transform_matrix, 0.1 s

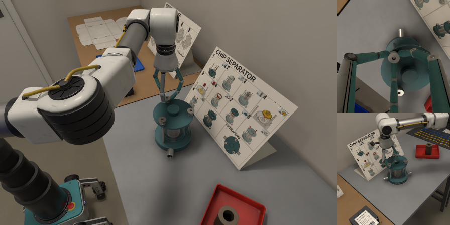R 655 -111 169, 0 0 -100, 34 -94 0, 22, tips 0 -17 198, 16 9 199, -14 9 198. Base. Camera 421 -658 705, 28 64 -72, 91 -41 -1
matrix: 0.941 0.337 -0.002 0.655 0.337 -0.941 0.004 -0.111 -0.001 -0.004 -1.000 0.169; gripper: 0.022; thumb: 0.000 -0.017 0.198; index: 0.016 0.009 0.199; middle: -0.014 0.009 0.198
base: 0.000 0.000 0.000

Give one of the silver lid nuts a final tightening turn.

matrix: 0.958 0.288 0.005 0.656 0.288 -0.958 0.001 -0.111 0.005 0.000 -1.000 0.170; gripper: 0.007; thumb: 0.000 0.000 0.192; index: -0.011 0.000 0.189; middle: 0.004 -0.009 0.189
